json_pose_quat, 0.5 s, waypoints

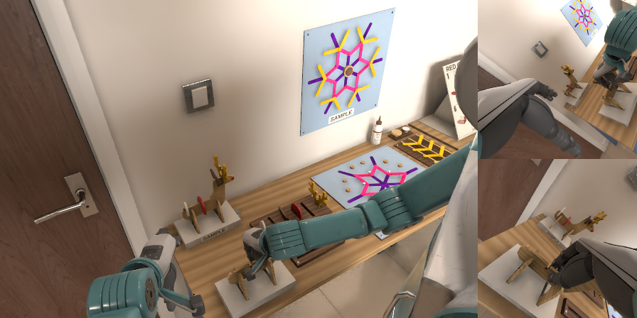R 460 -16 105, 2 -4 -100, 90 -43 3, 2, tips 15 38 125, 22 55 126, 4 55 126. L 496 197 287, 17 -19 -97, -63 74 -26, 96, tips 15 12 123, 21 -106 124, 4 -106 125. Base. Camera 131 407 833, 52 -61 -60, -80 -60 -7
{"right": {"position": [0.460, -0.016, 0.105], "rotation": [0.023, 0.845, 0.535, -0.005], "gripper": 0.002, "thumb": [0.015, 0.038, 0.125], "index": [0.022, 0.055, 0.126], "middle": [0.004, 0.055, 0.126]}, "left": {"position": [0.496, 0.197, 0.287], "rotation": [0.046, -0.342, 0.931, -0.122], "gripper": 0.096, "thumb": [0.015, 0.012, 0.123], "index": [0.021, -0.106, 0.124], "middle": [0.004, -0.106, 0.125]}, "base": [0.000, 0.000, 0.000]}

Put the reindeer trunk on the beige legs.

{"right": {"gripper": 0.010, "thumb": [0.015, 0.032, 0.125], "index": [0.022, 0.061, 0.126], "middle": [0.004, 0.061, 0.126]}}
